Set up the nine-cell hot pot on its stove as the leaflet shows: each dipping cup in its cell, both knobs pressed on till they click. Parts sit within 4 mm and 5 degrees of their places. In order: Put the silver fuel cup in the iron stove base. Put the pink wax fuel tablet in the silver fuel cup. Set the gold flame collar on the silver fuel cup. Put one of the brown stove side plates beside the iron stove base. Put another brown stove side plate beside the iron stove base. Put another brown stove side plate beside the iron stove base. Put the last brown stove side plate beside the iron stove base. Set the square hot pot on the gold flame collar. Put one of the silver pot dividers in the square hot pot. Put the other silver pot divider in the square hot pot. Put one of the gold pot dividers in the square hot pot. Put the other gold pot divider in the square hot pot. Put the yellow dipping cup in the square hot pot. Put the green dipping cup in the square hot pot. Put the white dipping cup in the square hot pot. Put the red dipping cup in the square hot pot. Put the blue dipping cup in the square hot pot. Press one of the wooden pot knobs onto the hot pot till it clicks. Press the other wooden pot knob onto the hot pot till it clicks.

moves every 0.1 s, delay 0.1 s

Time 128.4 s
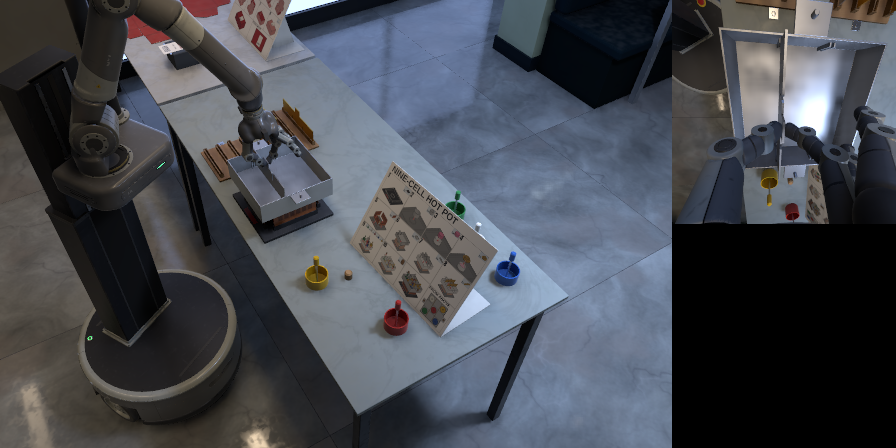C547 R444796597510599505586489549000t500487675i530599675m500508678r470595677e374653575

R499519500
R499517499
R500514499
R500507500
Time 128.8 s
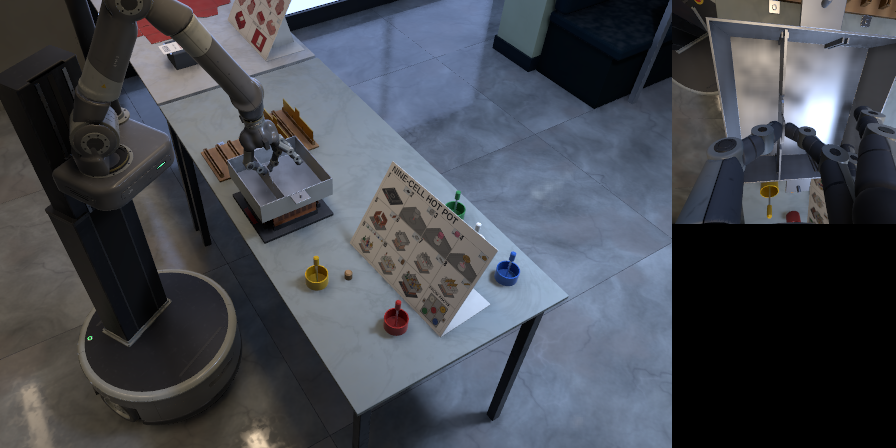C547 R444804597510599505586489549000t500487675i530599675m500508678r470595677e380656578

hold
R499501500
hold
Rt500508497m500488495
Rt500503499m500496498
Rt500499500m500501500
Rt500498500m500502500
Rt500496500m500502500
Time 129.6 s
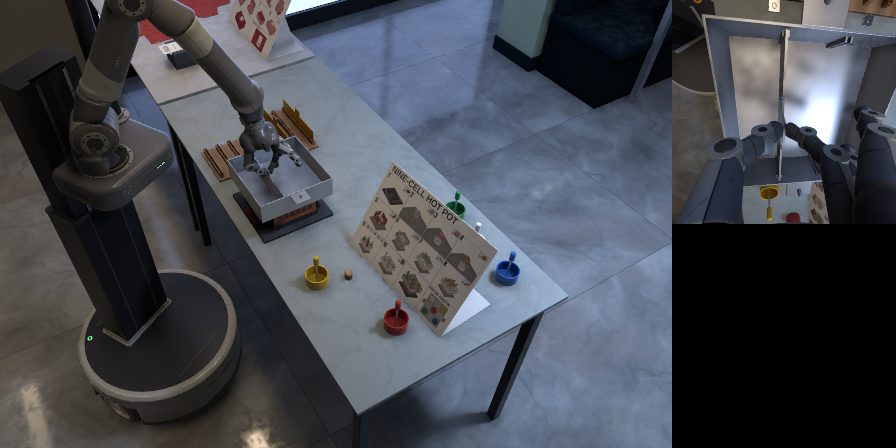C547 R444805597510599505586489549000t500487675i530599675m500510678r470595677e381656578

Rt500495500m500503500
Rt500494500i500512492m500507500r500515492
Rt500497501i500515491r500519489
Ri500516490r500519489
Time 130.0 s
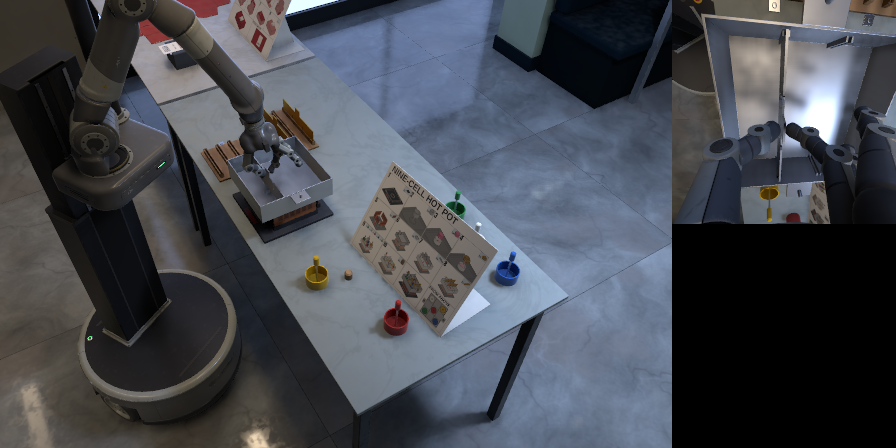C547 R444806597510599505586489549008t500482675i530602674m500513678r470598675e382656578

Ri500513490r500516489
R500498500i500507494r500511491
R500489500i500508493r500507494
R500479500r500505496
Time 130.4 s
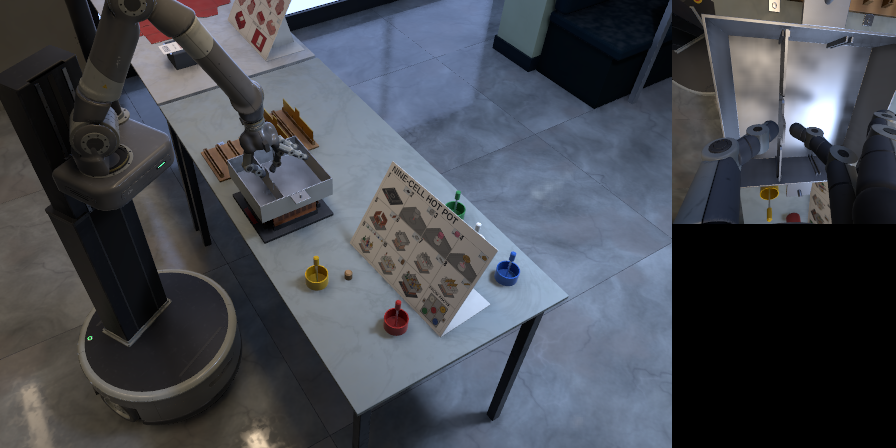C547 R444805597510599505586489549014t500481676i530617664m500518678r470620661e381656578

R500469500t500499500i500508493
R499465502i500505496
R498472513
R497483528i500500499
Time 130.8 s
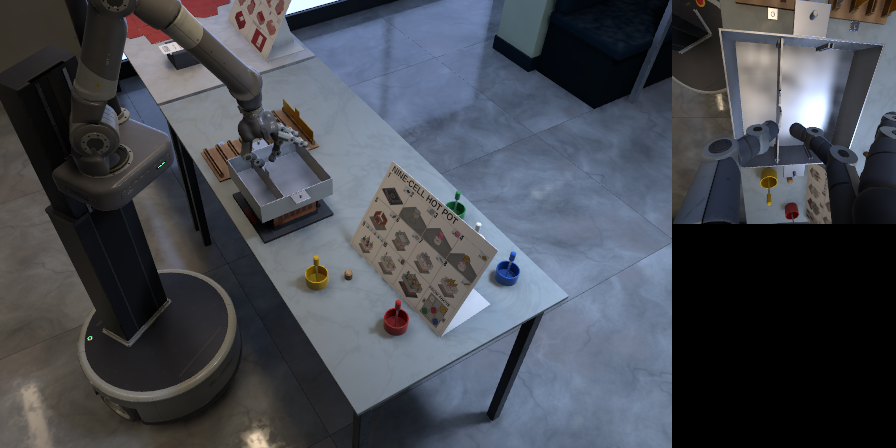C547 R444793597510599506586488549014t500480676i530624657m500518678r470624657e372652576

R496494545
R493502557
R492508562
R492511563i500501500
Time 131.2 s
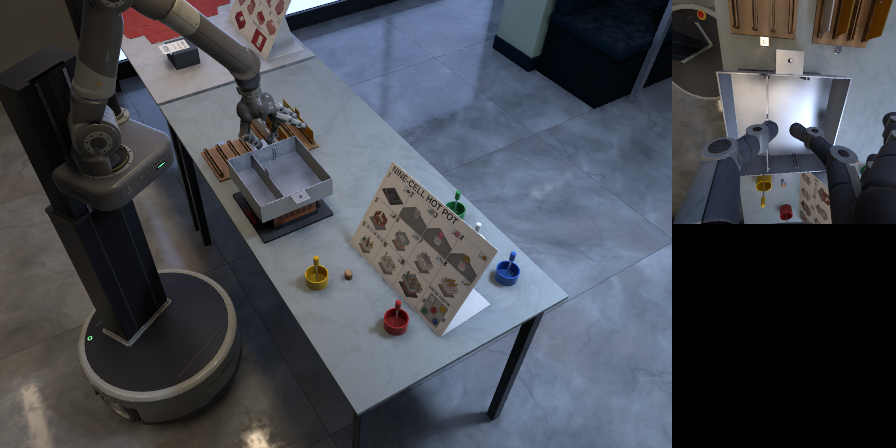C547 R442789615510599505586489549015t500480676i530624657m500518678r470625657e370652581

R492513563i500500501
R492513563501500500500i500500501
R492513562
R492514562
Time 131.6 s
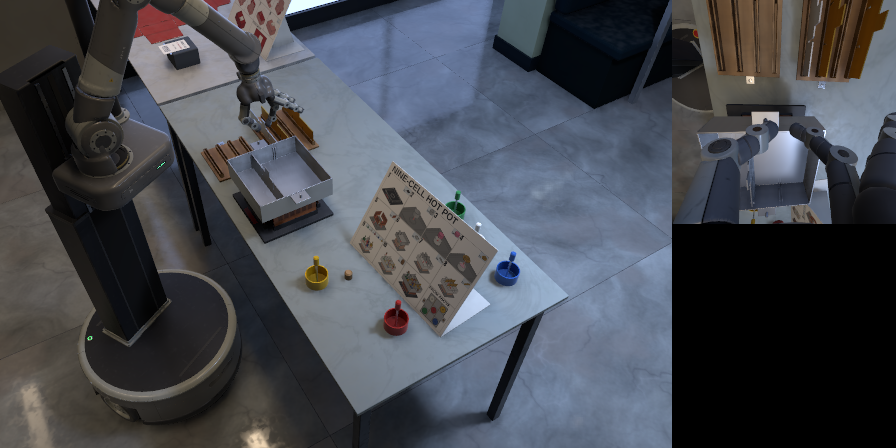C547 R439795643510599505587489549015t500480676i530625657m500518678r470625657e376658594

R492515562i500501499
R492516561e505523540
R493519559
R493523553
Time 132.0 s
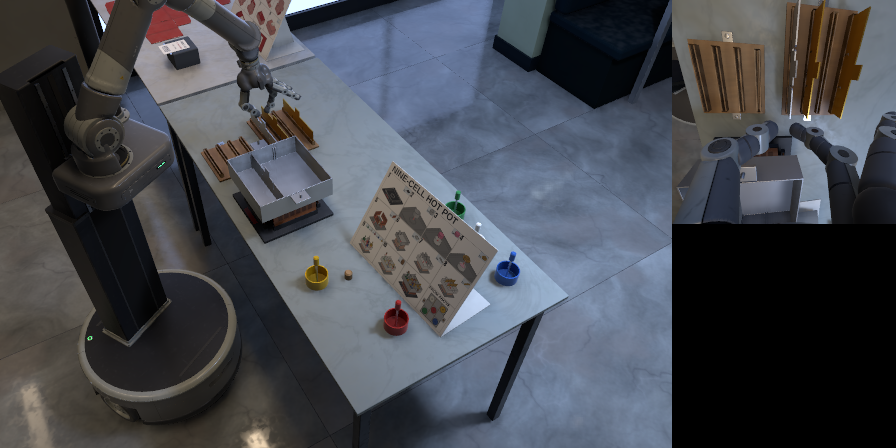C547 R435801670509599505587489549015t500480676i530623658m500518678r470625657e380667611

R496528537501500500500
R498531520
R500533507
R501533501
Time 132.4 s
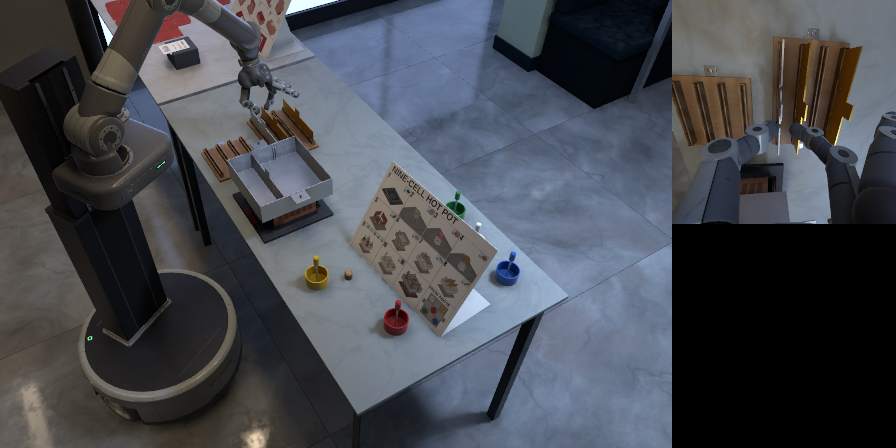C547 R433813688509599504587490549015t500480676i530623658m500518678r470625657e383679625

R500530498
R500524498
R500512499
R500503499
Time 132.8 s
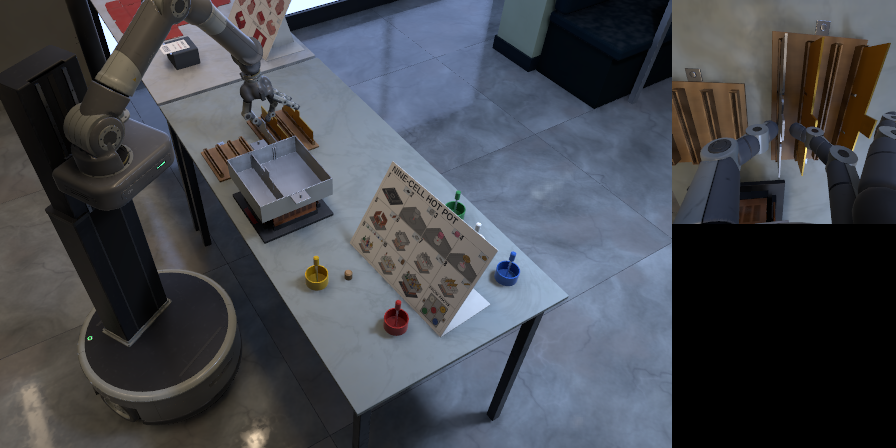C547 R433826688509599505587490549015t500480676i530623658m500518678r470625657e386686629

hold
hold
Rt500505500m500495500
R500500500t500506500
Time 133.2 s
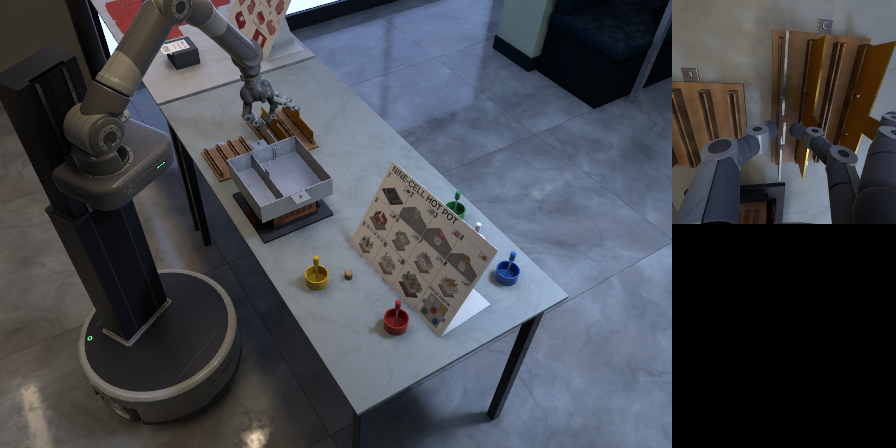C547 R433827688509599505587489549014t500480676i530623658m500518678r470625657e387686629

Rm500494500
Rt500506500m500494500
Rt500506500m500494500
Rt500503500m500498500
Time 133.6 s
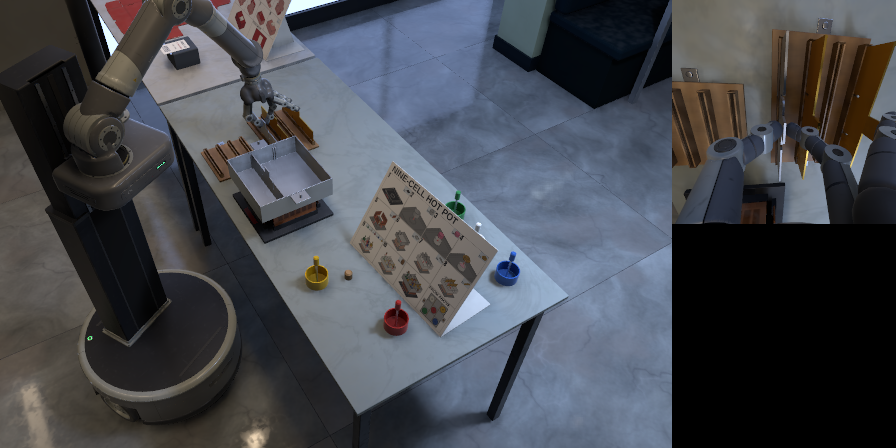C547 R433827688509599505587489549001t500486676i530623658m500511679r470625657e387686629

Rt500504498i500500499m500493497r500498502
Rt500508496i500497503m500486493r500494505
Rt500511494i500493506m500482490r500493506
Ri500492506m500483491r500493506
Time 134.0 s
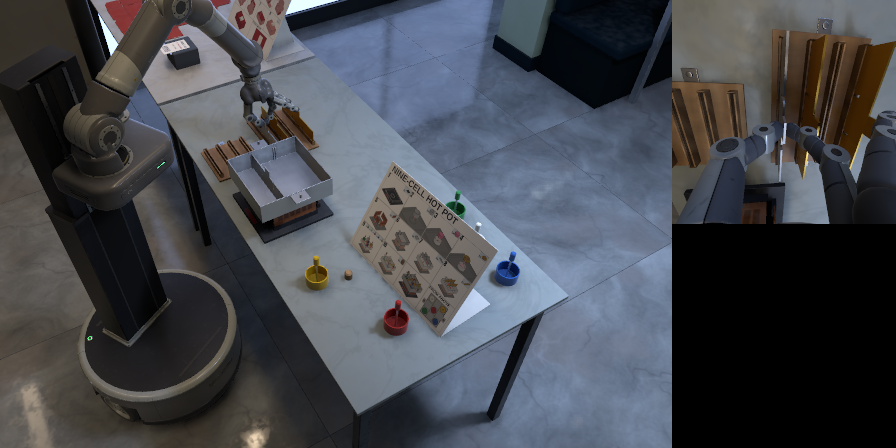C547 R433827688509599505587489549000t500488676i530620661m500509678r470621660e387686629

Rt500511495i500491506m500482492r500492506
Ri500493505r500492506
Ri500492505r500492506
R500498500i500492505r500492505
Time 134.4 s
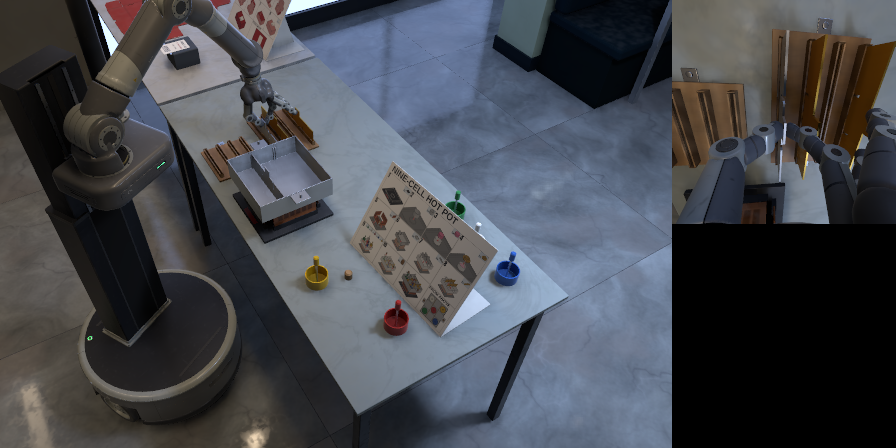C547 R433827688509599505587489549000t500489675i530610668m500509678r470612667e387686629

R500490500
R500481500i500495503r500497502
R500472499i500496502r500496502
R500464499
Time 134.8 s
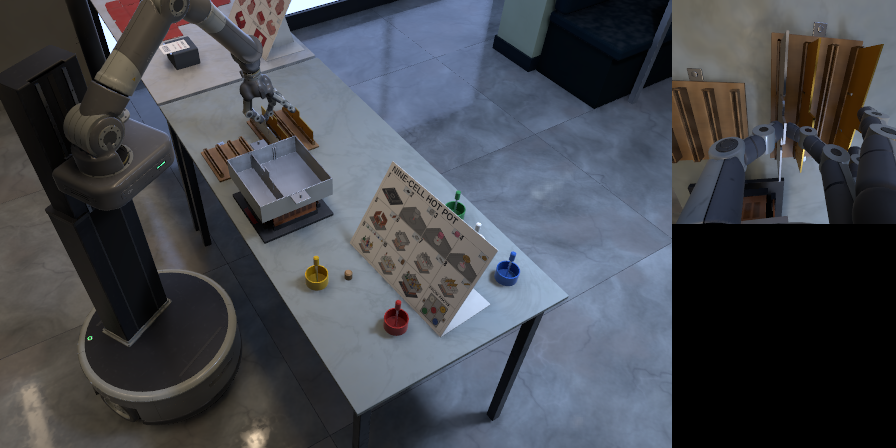C547 R433822688509599506587489549000t500488675i530602673m500509678r470606671e386684628

R500452500
R500443497i500497501r500497501
R504443486r500496502
R509449473
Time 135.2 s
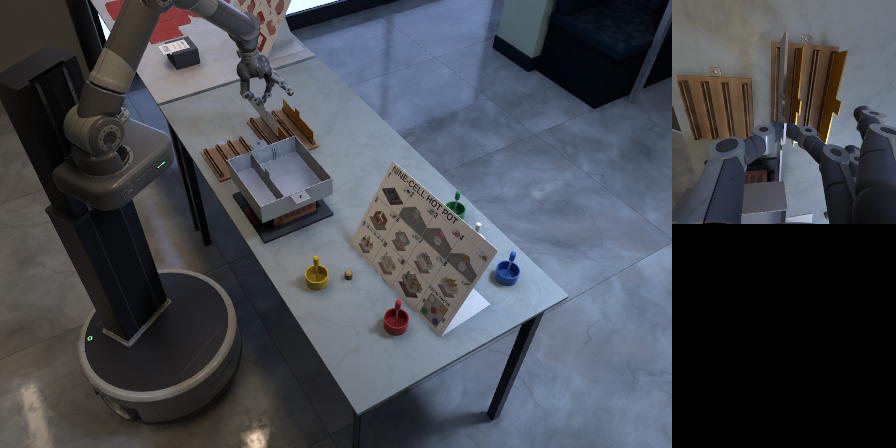C547 R434800687510599506587489549000t500488675i530598675m500509678r470600674e381673620

R514459460i500497501r500496502
R517469450
R519477444
R520482442500500500500
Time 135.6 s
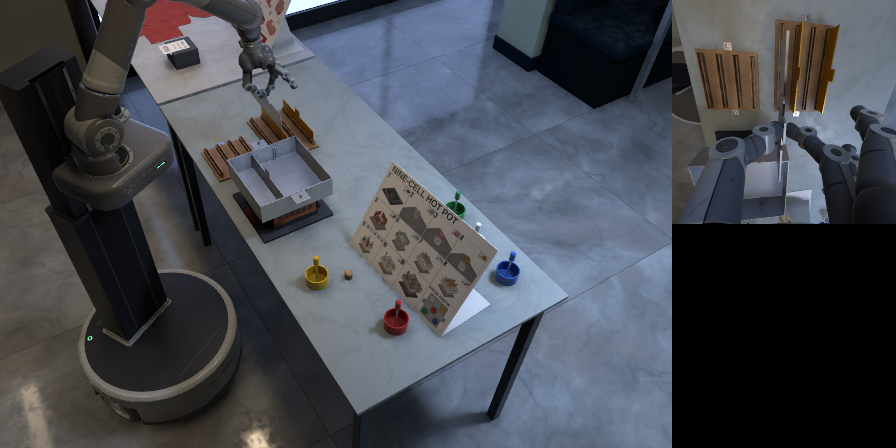C547 R440784668510599506586488549000t500488675i530595676m500509678r470596676e377662605

R520487442
R520489442
R521489442
R521489442500500500500
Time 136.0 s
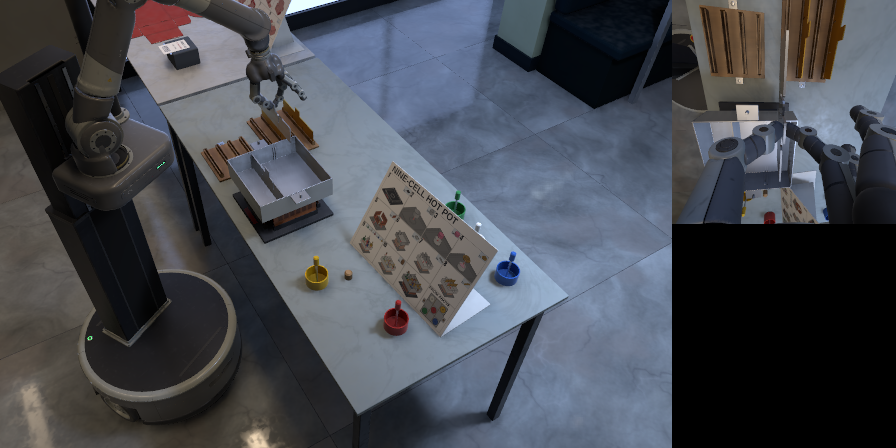C547 R449778643510599507586488549000t500488675i530595676m500509678r470596676e374656591

R520492441
R519494442e498497484
R518499447
R516506454
